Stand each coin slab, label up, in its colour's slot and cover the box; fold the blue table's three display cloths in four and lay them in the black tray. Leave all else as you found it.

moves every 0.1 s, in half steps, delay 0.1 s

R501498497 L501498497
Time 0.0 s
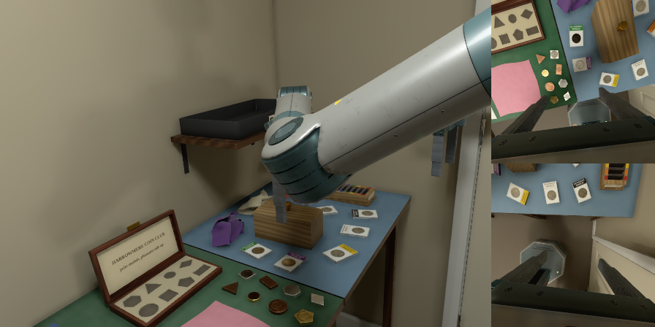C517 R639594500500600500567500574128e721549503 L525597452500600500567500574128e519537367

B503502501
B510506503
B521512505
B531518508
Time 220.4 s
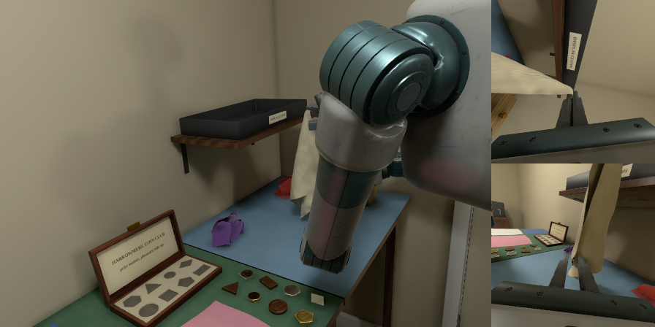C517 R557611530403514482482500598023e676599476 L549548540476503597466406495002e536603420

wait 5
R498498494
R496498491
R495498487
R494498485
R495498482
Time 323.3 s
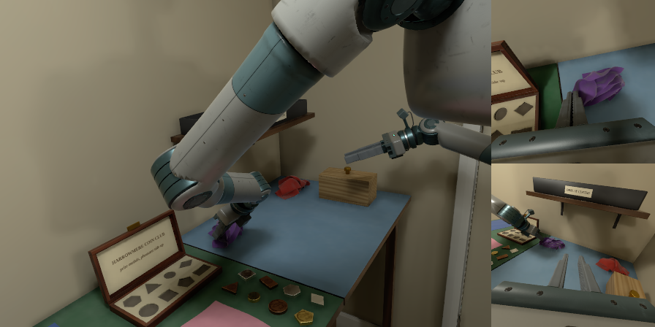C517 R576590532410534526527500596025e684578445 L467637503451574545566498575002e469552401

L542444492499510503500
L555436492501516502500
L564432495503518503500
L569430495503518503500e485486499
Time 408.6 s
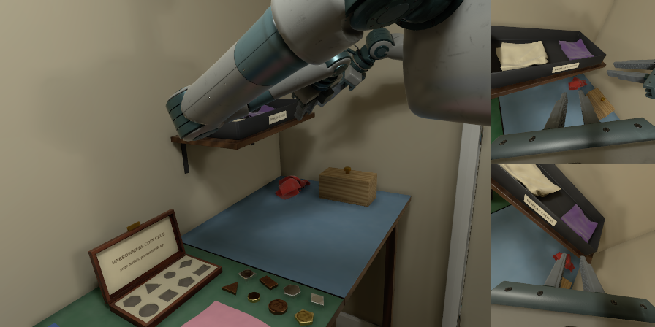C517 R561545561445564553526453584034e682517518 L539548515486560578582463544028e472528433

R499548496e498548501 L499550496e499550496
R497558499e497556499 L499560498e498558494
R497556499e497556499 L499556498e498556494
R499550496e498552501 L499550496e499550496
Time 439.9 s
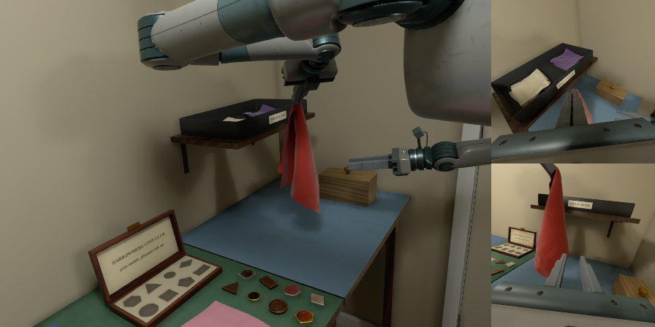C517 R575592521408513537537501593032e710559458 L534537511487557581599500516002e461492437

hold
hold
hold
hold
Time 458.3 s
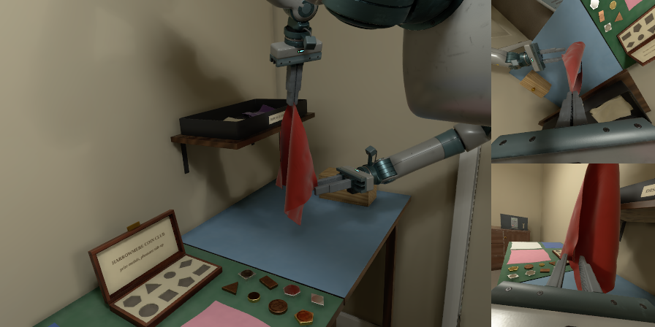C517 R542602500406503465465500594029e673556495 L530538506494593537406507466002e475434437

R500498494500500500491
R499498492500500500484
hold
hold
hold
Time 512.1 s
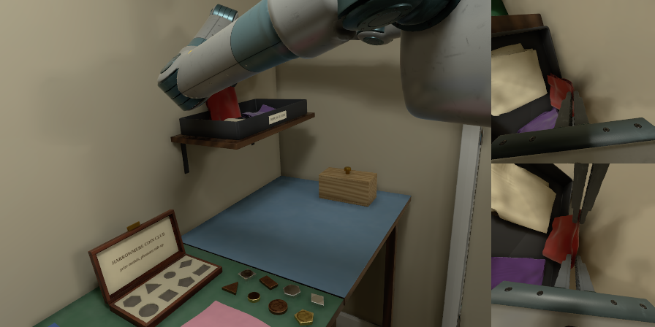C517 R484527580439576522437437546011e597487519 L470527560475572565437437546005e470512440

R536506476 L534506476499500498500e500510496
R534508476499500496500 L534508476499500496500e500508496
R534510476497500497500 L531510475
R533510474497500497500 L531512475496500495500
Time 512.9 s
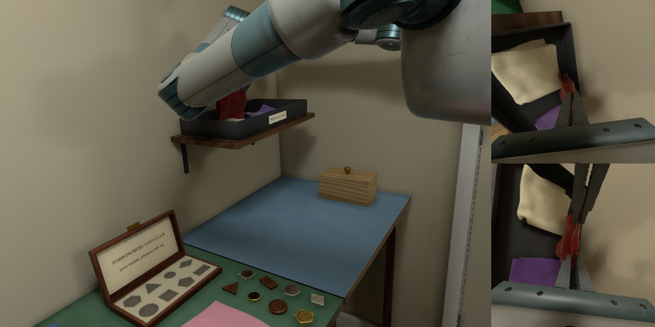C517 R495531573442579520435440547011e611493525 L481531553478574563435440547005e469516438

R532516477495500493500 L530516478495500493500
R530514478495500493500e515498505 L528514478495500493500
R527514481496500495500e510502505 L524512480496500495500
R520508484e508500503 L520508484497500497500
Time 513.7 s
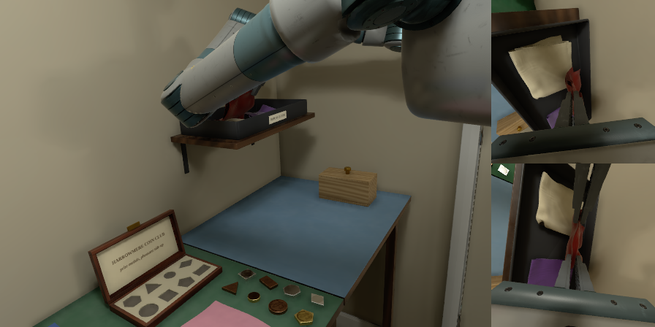C517 R502535568446582517433445549011e618494527 L487535548481578560432445549005e470520437

R501496497
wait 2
R507502495 L506502493499500498500
R512508491499500498500 L511508489
R520516486496500495500 L518518485496498495500
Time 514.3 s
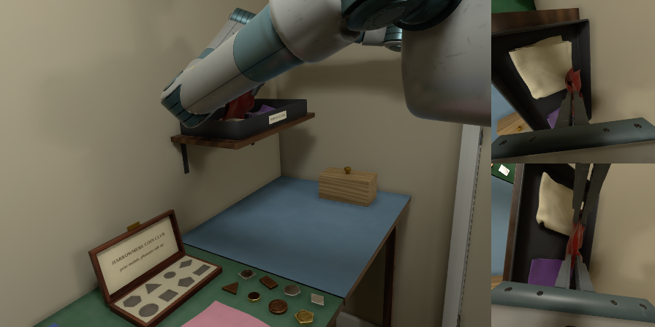C517 R502535568446582517432445549011e617494527 L487535548482578560432445549005e471520437

R525522482495500493500 L523522482495498493500e504508499
R528526478495500493500 L528526478495500493500
R530528478495500493500 L528528478495500493500
R528528478495500493500 L528530478493500494500
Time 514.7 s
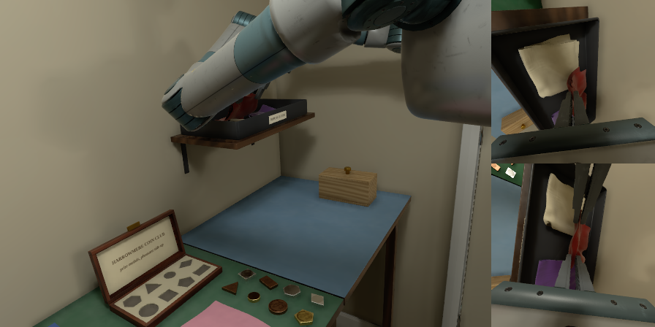C517 R505539565449584516431449551011e620496527 L491538545484579559430449550005e471522436

R528528478495500491500 L526530479493500492500
R527530481495500491500 L526530479493500492500
R527530481495500491500 L526532479495500491500
R525532482493500492500 L526532479495500491500
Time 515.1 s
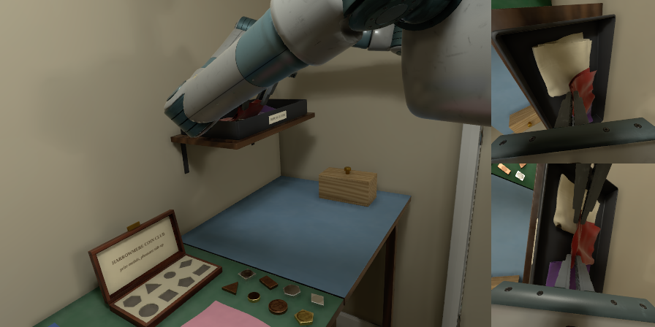C517 R510544562452587513429453552011e623498527 L495544542487582556428453552005e472526435

R525530482493500492500 L524530480495500491500
R521526483495500491500 L521524483495500491500
R518518485 L517518487495500493500
R511510489499500496500 L509510490
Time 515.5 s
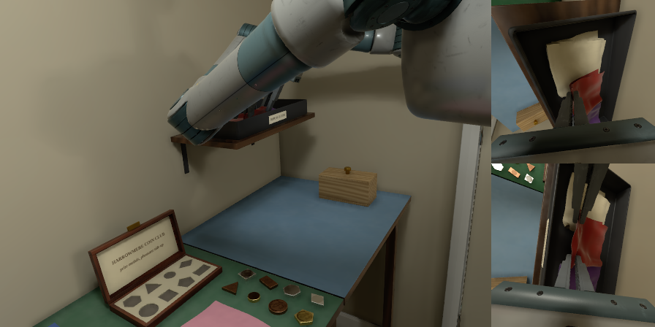C517 R514550559457590509427459554011e624500527 L499549539491584553426459553005e473530434

hold
R503500497
hold
hold
hold
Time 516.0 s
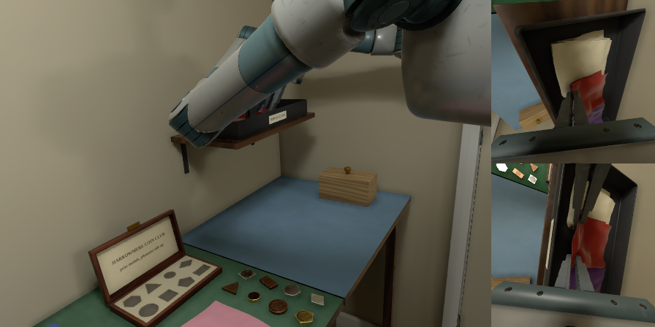C517 R515551558458590509426460554011e624501527 L500551538493585552426461554005e474531433

L501498497
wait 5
R496506501 L499496498
R491514504500500500510 L497496499500500500512
R493514503500500500506
hold
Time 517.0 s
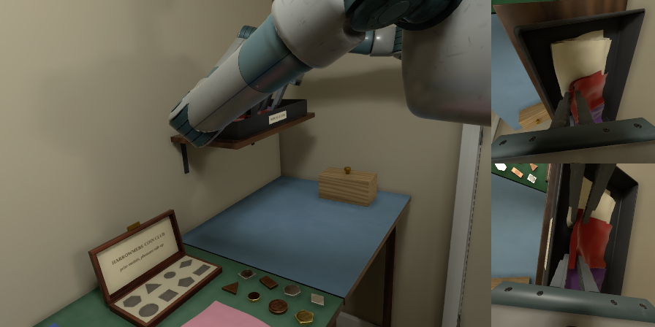C517 R514553559458590508426460554021e623501527 L500551538493585552426461554017e474530433

hold
hold
hold
R501496497500500500509 L501498497500500500509
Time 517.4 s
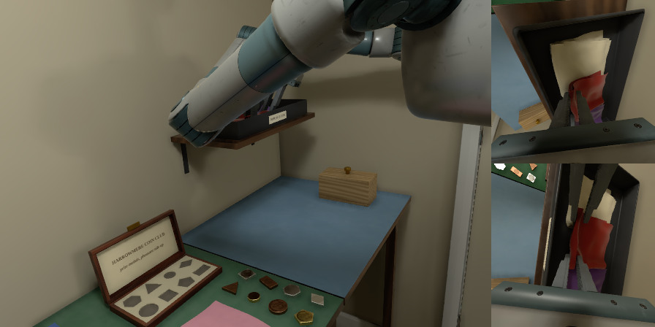C517 R514554559458590509426460554017e623502527 L500551538493585552425461554017e474530433

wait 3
R501498497
hold
R501496497 L503496497
R505488496501500502500 L503488497501500504500
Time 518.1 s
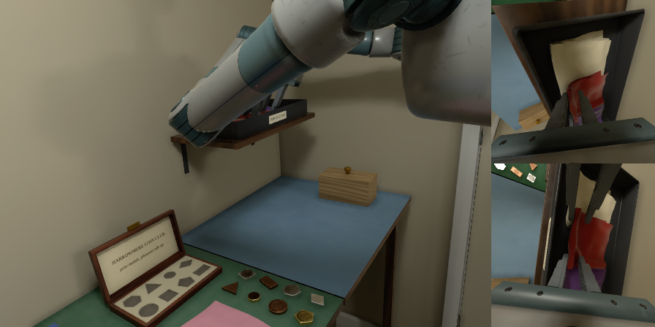C517 R514553559458590508426461554026e623502527 L500551538493585552425461554026e474530433

R507478495504500505500 L506480493505500507500
R513464495508500510500 L506466489508500510500
R517452494510500515500 L509456484509500513500e492486501
R519444493511500517500 L510448481511500517500e490482502
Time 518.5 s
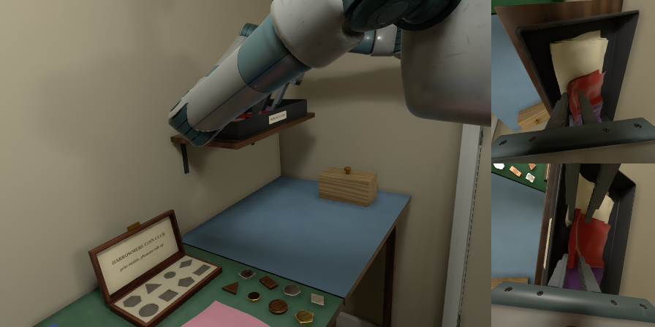C517 R514551559456589510427458553026e626501527 L500548538490584554427457553026e473530433

R521442494512500519500 L512446480514500518500
R521442494514500520500 L512448482514500520500e504500505
R521442494515500522500 L510448481514500520500e513512506
R521442492515500522500 L510448481515500522500e516512507
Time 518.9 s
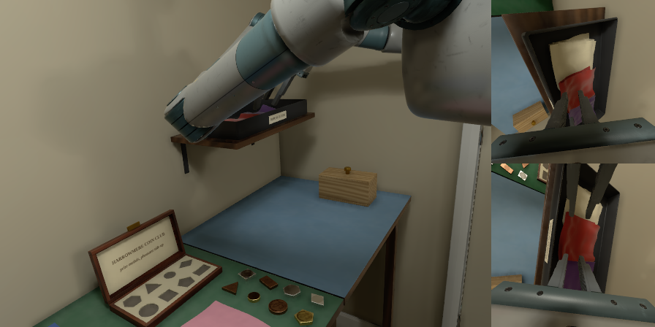C517 R518541558447583517432446550026e636501529 L502540535482578560432446549026e472528433

R523442493515500522500 L510450481515500522500e515514505
R521450492514500518500 L508456482514500518500e517514506
R517462494510498515500 L505466485510500515500e517514506
R509476495 L503478490
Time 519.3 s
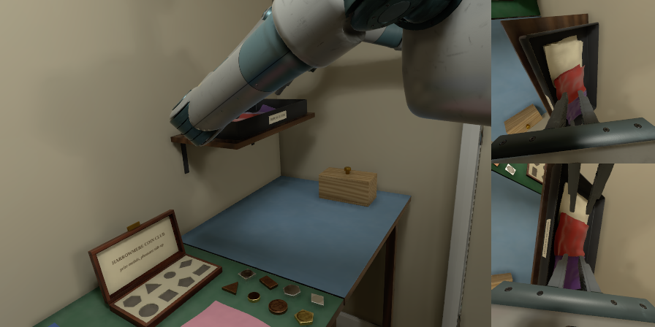C517 R521532558437574524440434544026e646502529 L504531532473570567439434544026e474530434

R503488497
hold
hold
hold
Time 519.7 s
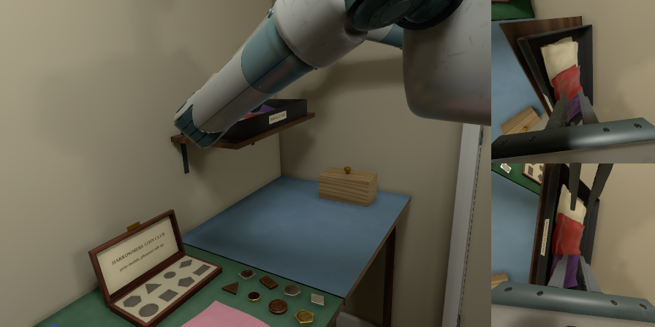C517 R523529557434571525442430542026e649502529 L504529531470567568442431543026e476531434

hold
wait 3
R499500496
hold
hold
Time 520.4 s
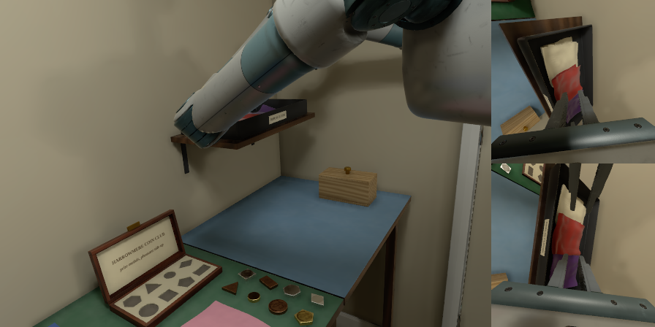C517 R522529557434571525442430542026e649502529 L504529531470567568442431543026e476531435

hold
R504496494502502499500 L503496492500504504500
R510496492502502499505 L506496489497508508505
R515496490502504499500 L509498486493516516500
R521496488503504501507e515496501 L514498482488522520505
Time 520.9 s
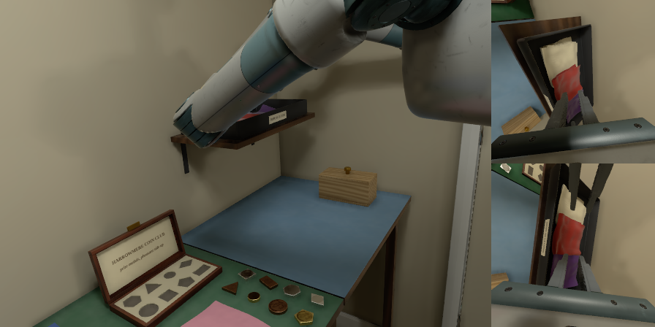C517 R523529557434571526442430542027e649502529 L504529531470567568444430544030e475531434

R524496489503504501500 L516496481488524524500
R525496488502504499504 L517496478488526524503
R525494486502504499500 L517496478488526524500
R525496486504504499503 L516498479488526524504
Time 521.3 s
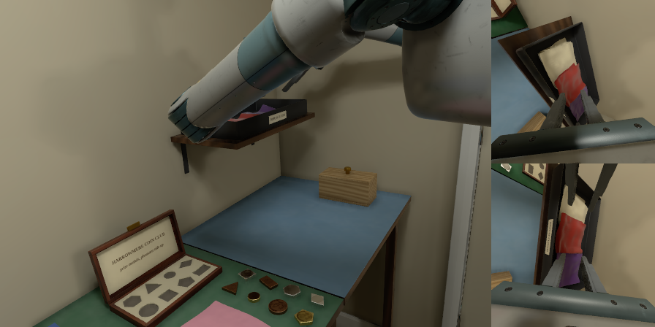C517 R526529555435570529443430543038e653501529 L507529528471567568460427555038e473528434

R523496487504504499500 L516498479488526524500
R523496487502504499503 L516498479486526525503e484470502
R523496487503504501500 L517498478485526523500e484470502
R525498486503504501504 L516496479486526525504e484470502
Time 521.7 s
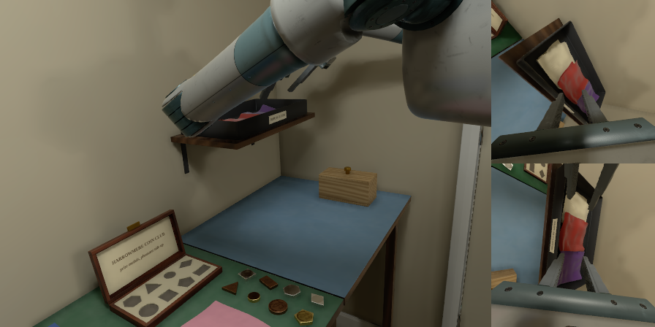C517 R530529553436570531444429543044e656501529 L510529525471568568481427565045e471524434

R525498488502504499500 L515498477488526524500e487474501
R527498487502506499514 L517500476488526524513e487476501
R530500484501508502500 L521500471487526522500
R540502480499510503526 L525504465486528520527
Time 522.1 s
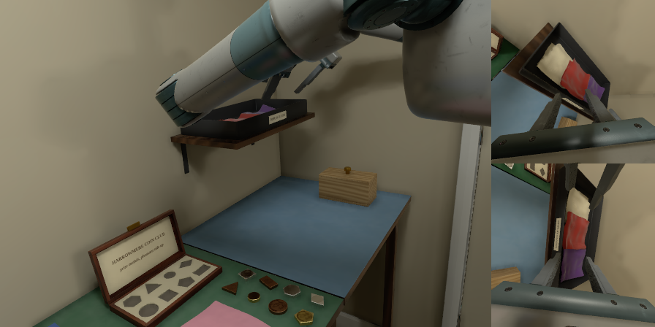C517 R535528552437569534445429544062e660501528 L512528522471568567502430572061e468519435

R551504476494516507500 L530504456486530518500
R562506472491520510526 L536508450485530517526e480470493
R568510470487522511500 L540510444487530516500e474454493
R568510470487522511513 L540512442486530514513e472442494
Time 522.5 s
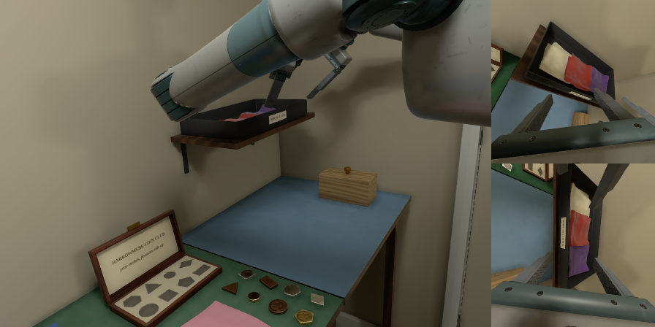C517 R543529548437568538452428550115e668504526 L517530515475571566523438575115e466516434

R558508473488520509500 L534512448487526511500e476452494
R545506478492516507500 L525510458488520509500e481464495
R527504485495510504500 L514506475493512505500e490478497
hold
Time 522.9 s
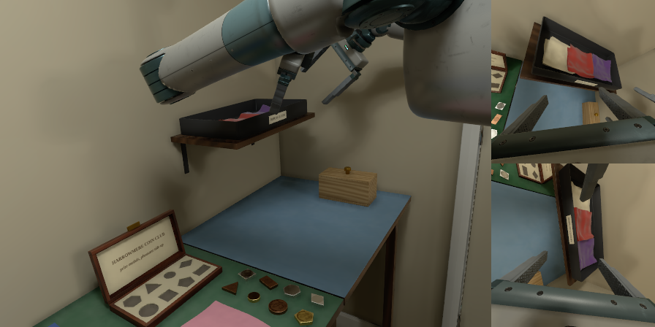C517 R553531544438567541463429560128e677506523 L523532507479573565539445574128e462508433

hold
R499498498
L500498496
hold
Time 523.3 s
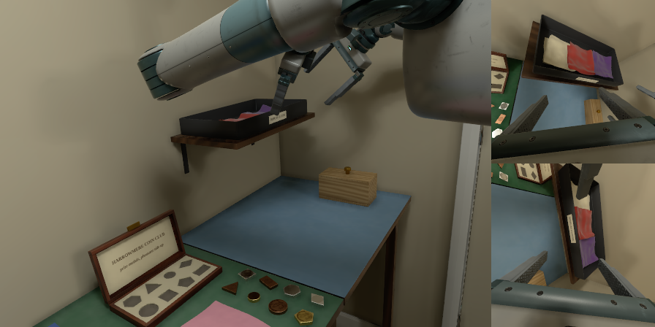C517 R555532543438567541465429561128e679507523 L524532505480574564541447574128e461506433

hold
hold
hold
hold
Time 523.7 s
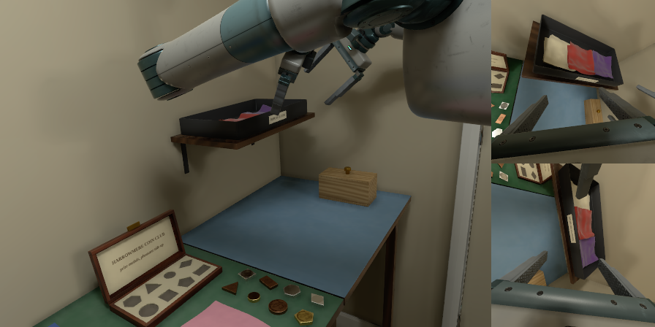C517 R555532543438567541465429561128e679507523 L524532505480574564541447574128e461506434

hold
hold
hold
hold
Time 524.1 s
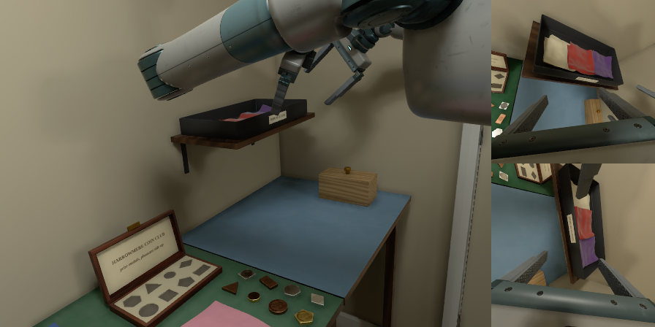C517 R555532543438567541465429561128e679507523 L524532505480574564541447574128e461506433

hold
hold
hold
hold
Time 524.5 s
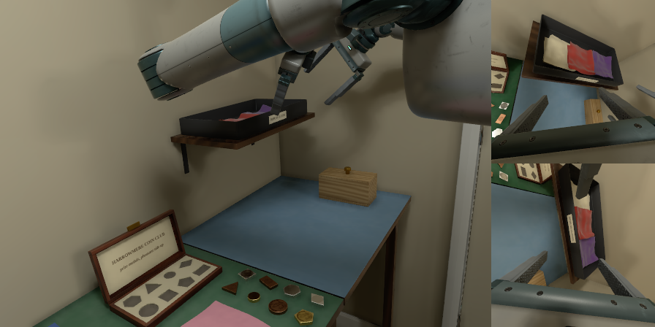C517 R555532543438567541465429561128e679507523 L524532505480574564541447574128e461506433

done
